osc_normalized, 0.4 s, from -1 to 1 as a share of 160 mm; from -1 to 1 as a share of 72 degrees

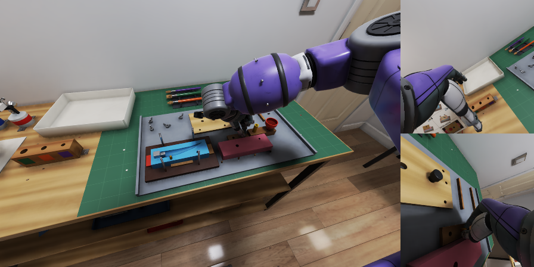R 483 -262 36, -30 -36 -88, 71 -70 4, 0, tips 15 38 124, 16 56 126, 6 44 67, -10 41 59. L 477 353 328, 0 0 -100, -100 0 0, 96, tips 15 12 123, 21 -106 124, 4 -106 125, -13 -107 122. Base. Head -14 48. Camera 176 -19 426, 65 -16 -74, -24 -97 0

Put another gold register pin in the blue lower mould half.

[-0.007, 0.021, 0.149, 0.000, 0.000, -0.006, 1.00, 0.000, 0.000, 0.000, 0.000, 0.000, 0.000, 0.000, 0.000, 0.000, 0.000, 0.000, 0.000, 0.000, 0.000, 0.000, 0.000, 0.000, 0.000, -1.00, 0.000, 0.000, 0.000, 0.000, 0.000, 0.000, 0.000, 0.000, 0.000, 0.000, 0.000, 0.000, 0.000, 0.000, 0.000, 0.000, 0.000]
